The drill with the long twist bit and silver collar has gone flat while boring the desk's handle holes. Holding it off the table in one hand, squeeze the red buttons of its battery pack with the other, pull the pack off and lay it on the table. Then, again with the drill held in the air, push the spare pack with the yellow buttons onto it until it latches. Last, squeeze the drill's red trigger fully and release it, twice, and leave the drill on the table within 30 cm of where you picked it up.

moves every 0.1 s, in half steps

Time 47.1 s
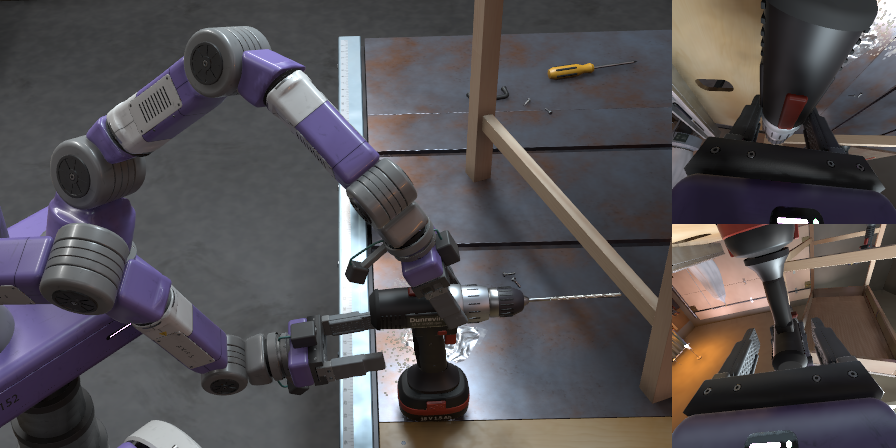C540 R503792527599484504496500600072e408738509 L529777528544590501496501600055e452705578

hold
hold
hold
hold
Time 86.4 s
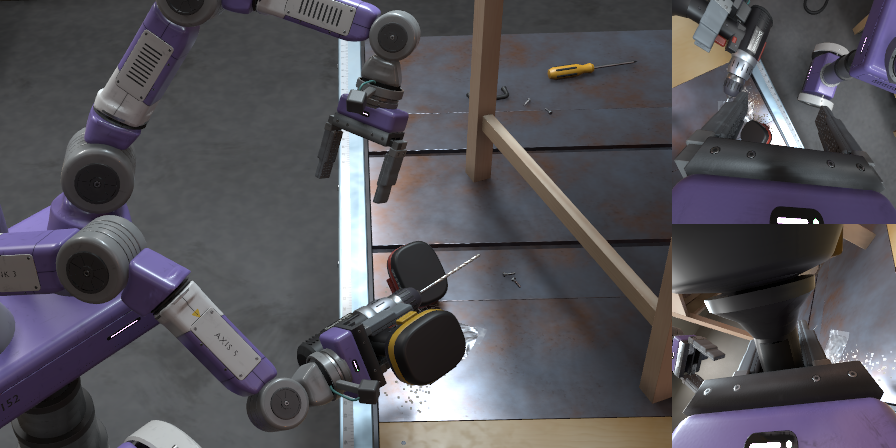C540 R514782525580497559531587462039e411742518 L493756570471587461419498558093e437694610

R510492501528510520500
R512494504530510518500
R512494502530510516500
R512494502530508518500
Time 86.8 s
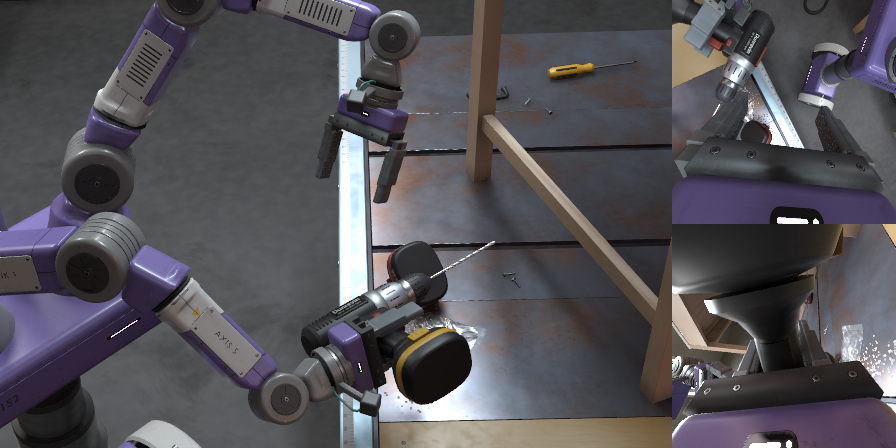C540 R517782526585494552517597482039e411741518 L493756570471587461419498558093e437694610

R510492501530508518500
R510492501530508516500
R510494501530508516500
R512496502532508514500
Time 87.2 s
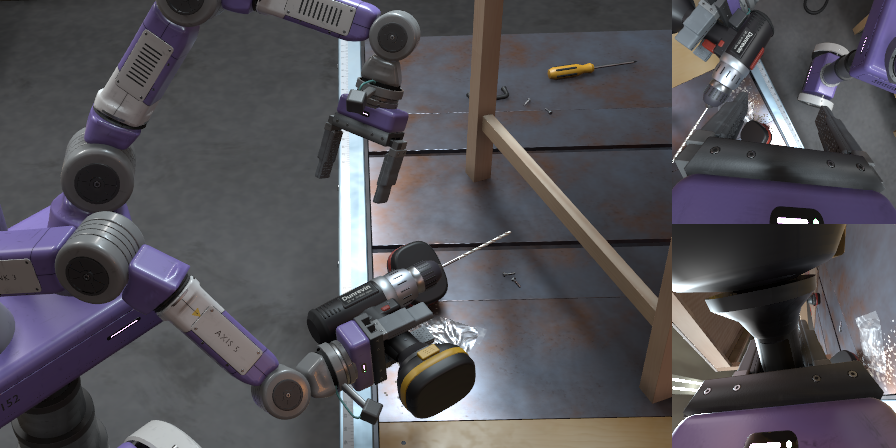C540 R520782526589493546505600506039e411741518 L493756570471587461419498558093e437694610

R512494502532510514500
R510494501532508514500
R510492501533508512500
R510494501533508512500
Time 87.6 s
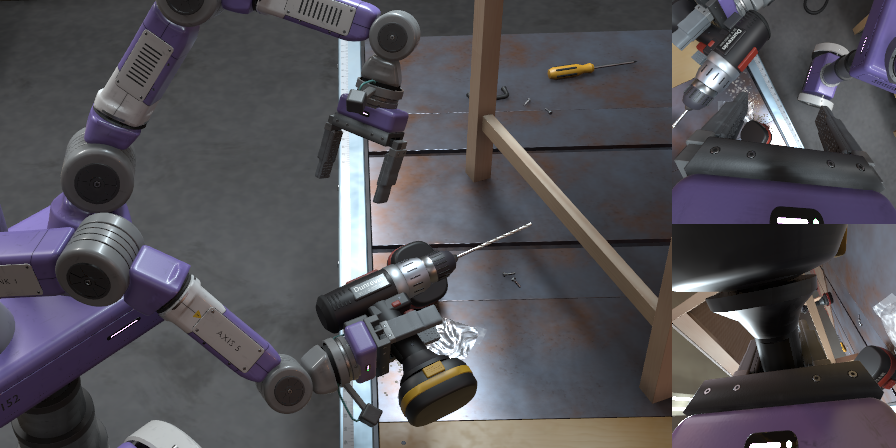C540 R523782526592490537497595532039e411741517 L493756570471587461419498558093e437694610

R510496503533506512500
R512494504535506511500
R510492501535506509500
R510492501533506508500
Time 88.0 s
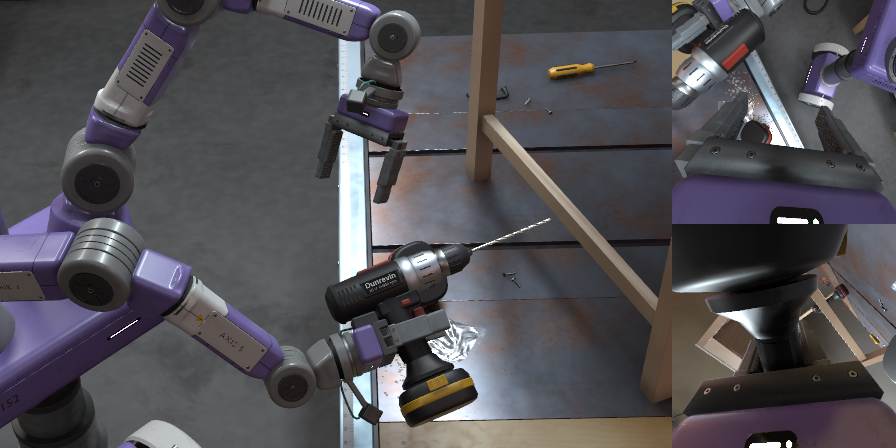C540 R525783526595488530493582556039e411743517 L493756570471587461419498558093e437694610

R510492501533506508500
R512494504533506508500
R510494501535506509500
R510494501535506507500
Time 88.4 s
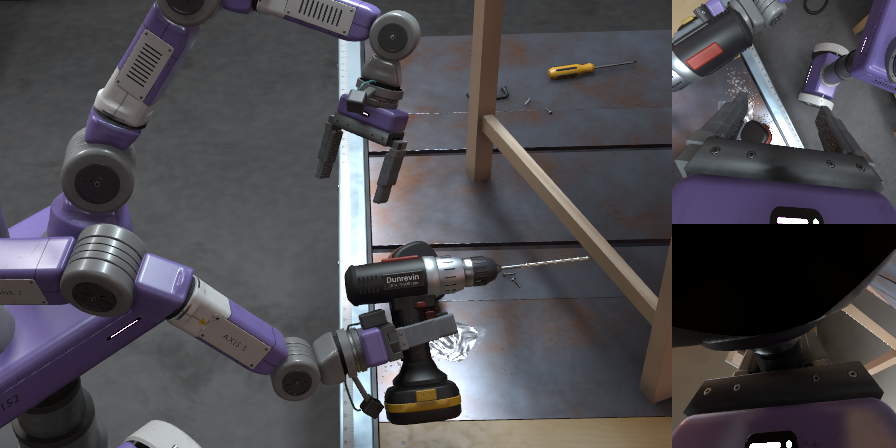C540 R528783526597487522492564576039e411745516 L493756570471587461419498558093e437694610

R510494501535506507500
R512492502534506504500
R510492501534506504500
R510492501536504503500
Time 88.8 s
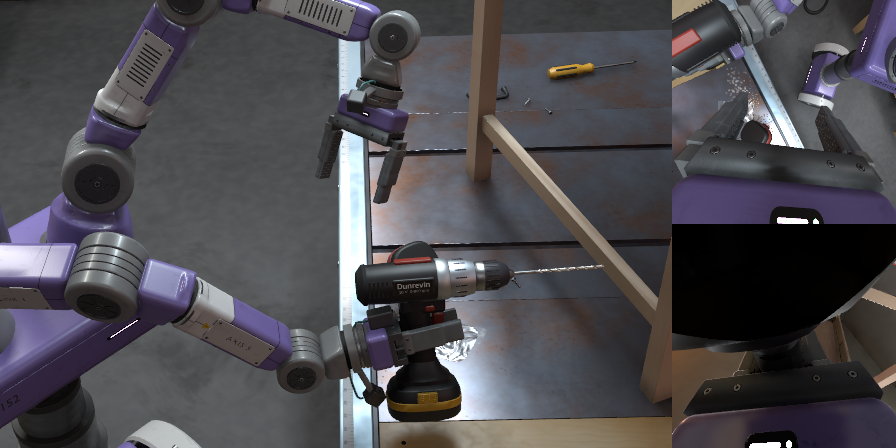C540 R530783526598485514494544590039e412748516 L493756570471587461419498558093e437694610

R510492501536504503500
R510494501536506503500
R510494501534506500500
R510492501534504500500
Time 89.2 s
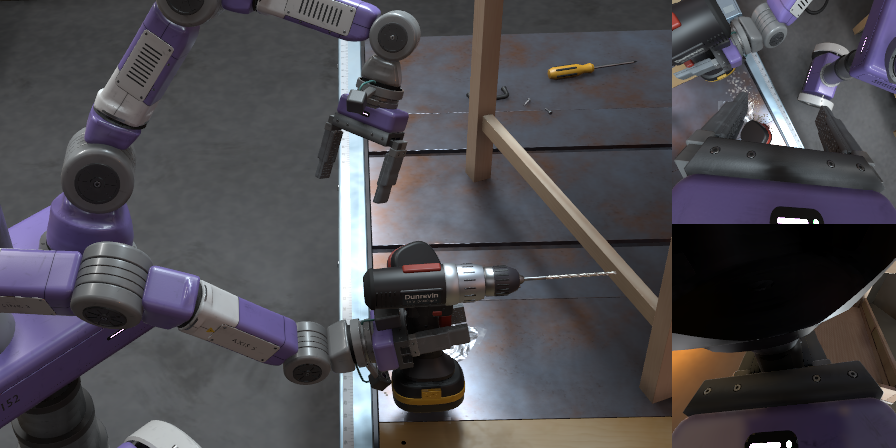C540 R533783526598482505498514599039e413752517 L493756570471587461419498558093e437694610

R508506501528502502500
R506520501520502501500
R502528500
R500520500502500500500
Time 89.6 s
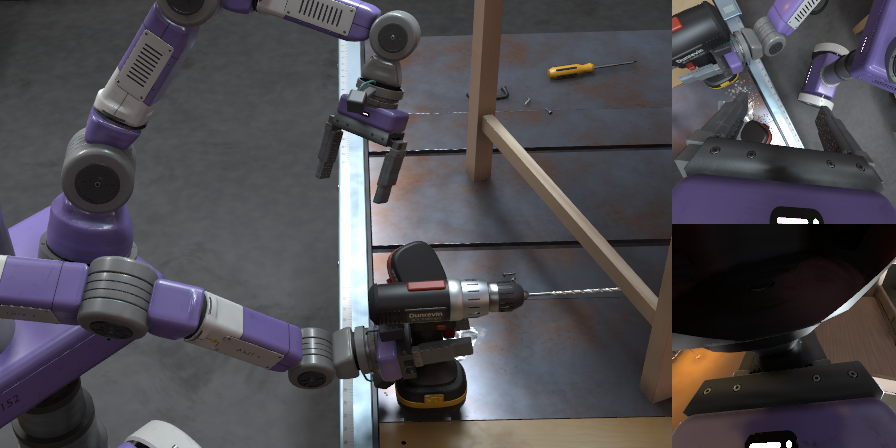C540 R535789526598481502499501600039e413760518 L493756570471587461419498558093e437694610

R498510500
R498510500
R500504500
R500498500502500502500
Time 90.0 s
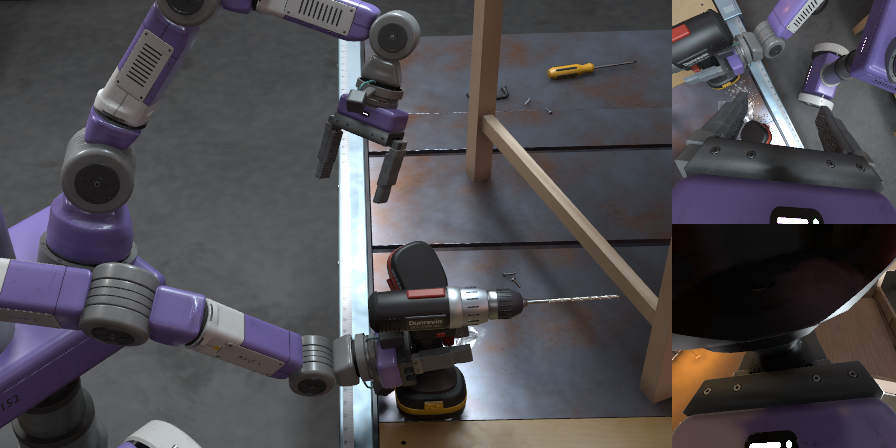C540 R534792526598482502498501600039e413763519 L493756570471587461419498558093e437694610

hold
hold
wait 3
R500494500
R500496500
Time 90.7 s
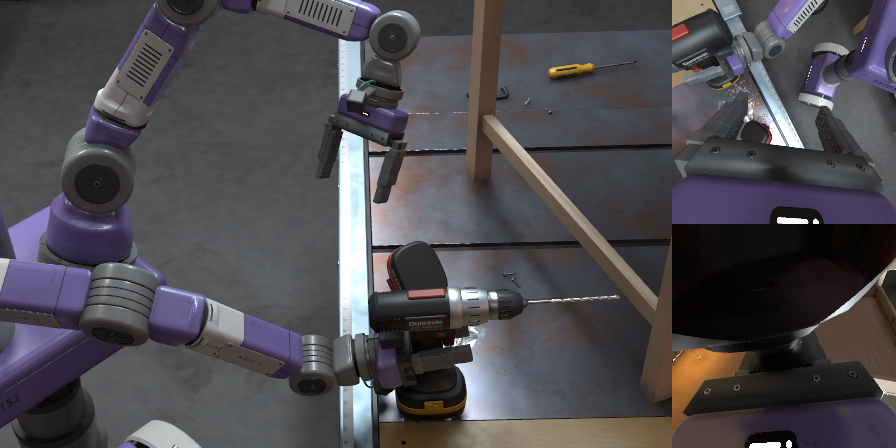C540 R535792526598482502498500600039e413763519 L493756570471587461419498558093e437694610

R498500500
R498502500
R498504500
R498494500
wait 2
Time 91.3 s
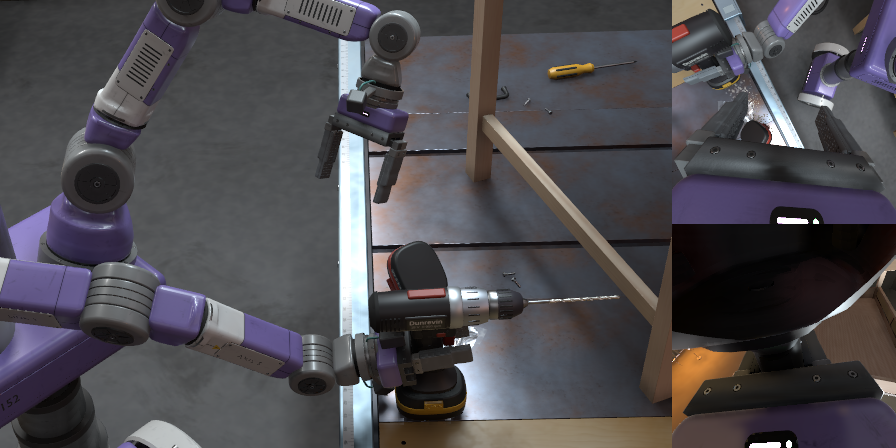C540 R535793526598482502498500600039e413763519 L493756570471587461419498558093e437694610

hold
hold
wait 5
R498498500500500500533
hold
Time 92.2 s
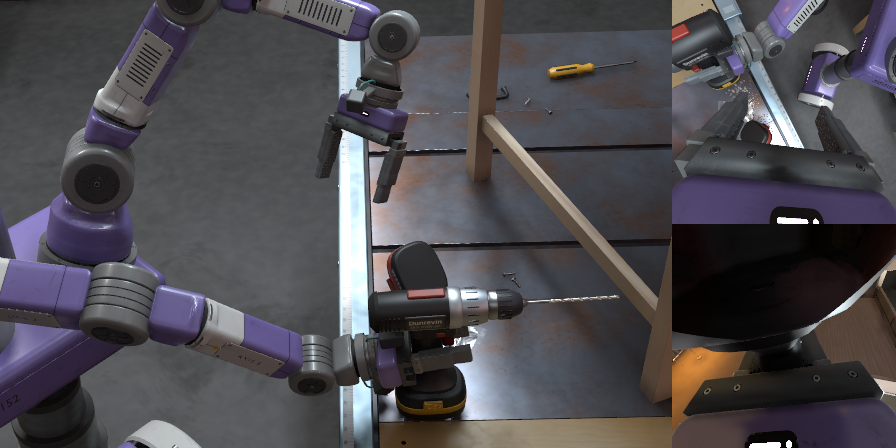C540 R534792526598482502498500600039e413763519 L492756570471587461419498558093e437694610

hold
hold
hold
hold
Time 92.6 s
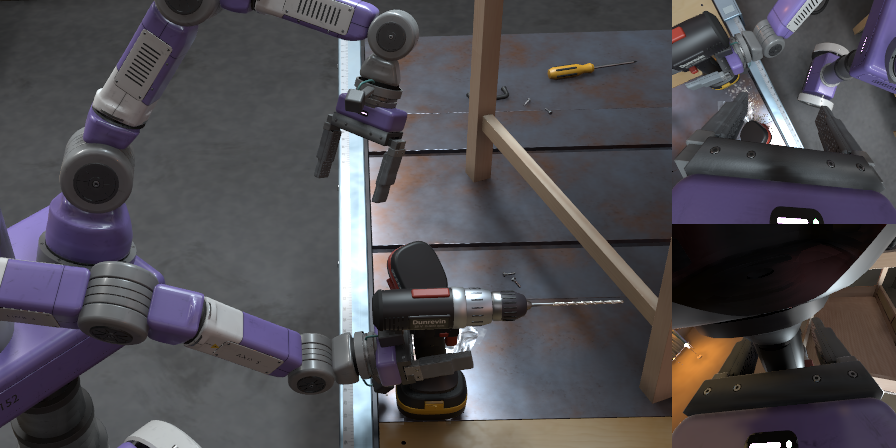C540 R534791526598481501499500600072e413763518 L492756570471587461419499558093e437694610

hold
hold
R496504501
R482502500
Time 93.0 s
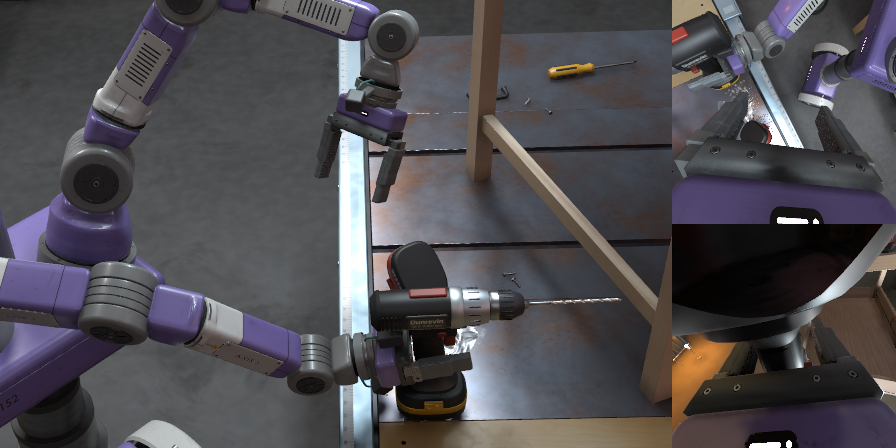C540 R533792527598482502498500600072e413763518 L492756570471587461419499558093e437694610

R468500498
R452500498
R437500500
R423496500
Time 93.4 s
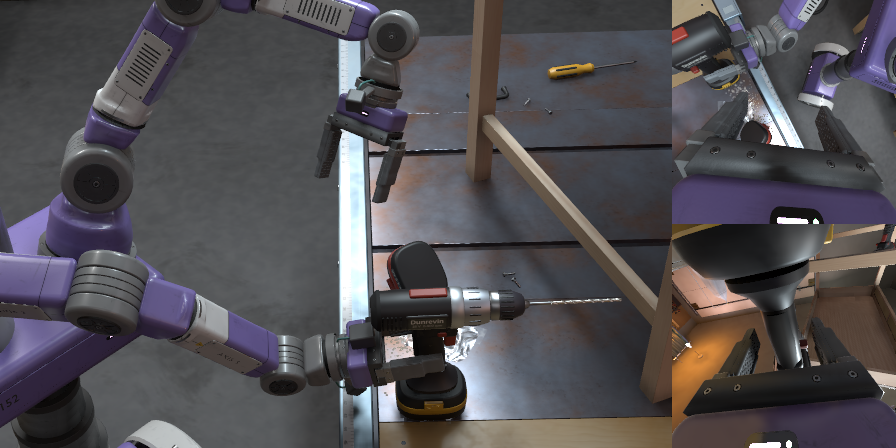C540 R522792526598482502498500600072e412752513 L492756570471587461419498558093e437694610

R413492499
R409484498
R411476498
R419468499
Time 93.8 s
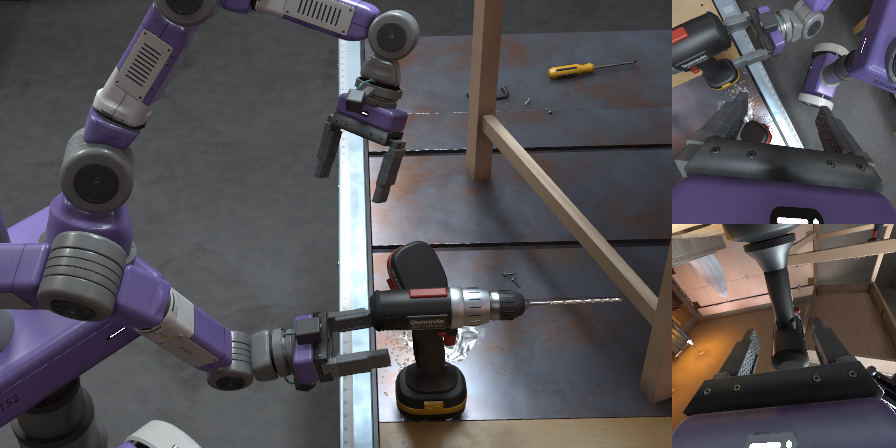C540 R503788526598482501499500600072e407739506 L492756570471587461419498558093e437694610

R432464499
R450470499
R468478500
R486490502
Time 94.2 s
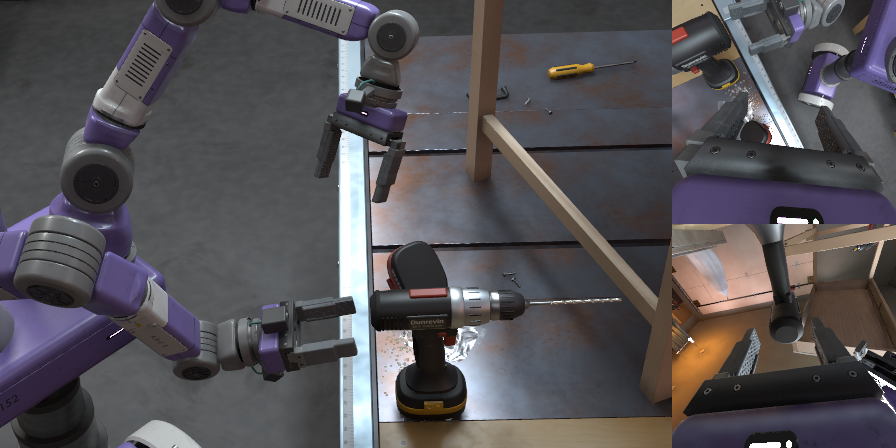C540 R493782526598482501499500600072e403729503 L492756570471587461419499558093e437694610

R498496502
hold
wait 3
R502502500
hold
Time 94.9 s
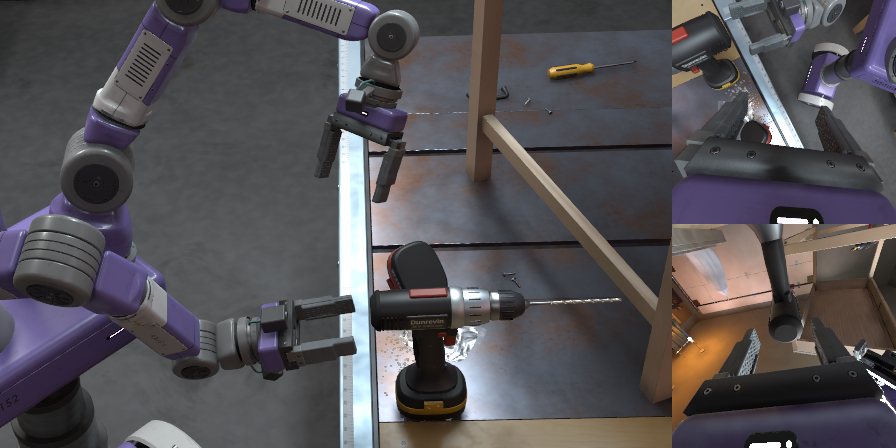C540 R493782526598482502498500600072e403729503 L492756570471587461419499558093e437694610

hold
hold
hold
hold
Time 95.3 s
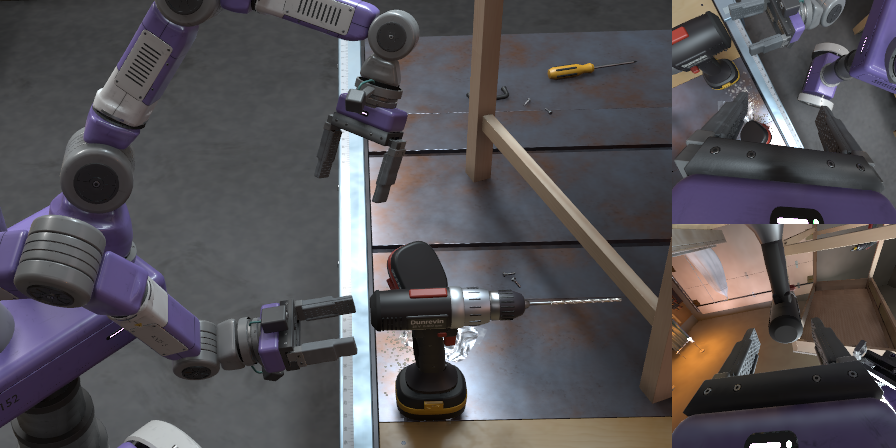C540 R493783526598482502498500600072e403729503 L492756570471587461419499558093e437694610

hold
hold
hold
hold
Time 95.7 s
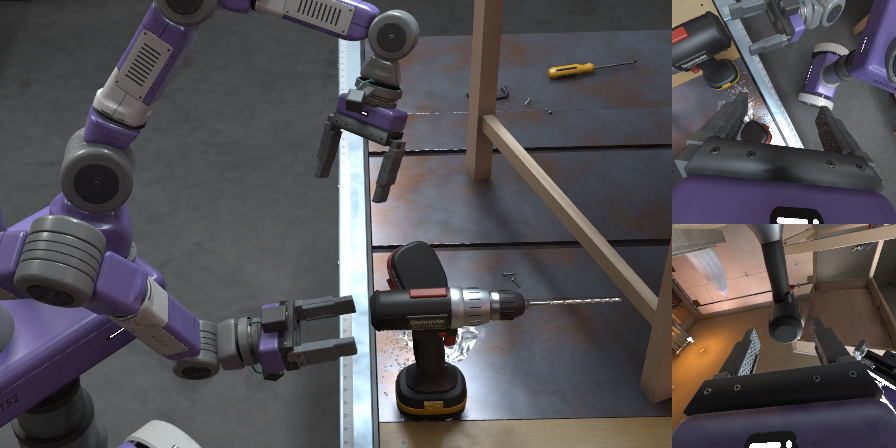C540 R493782526598482502498500600072e403729503 L492756570471587461419499558093e437694610

done
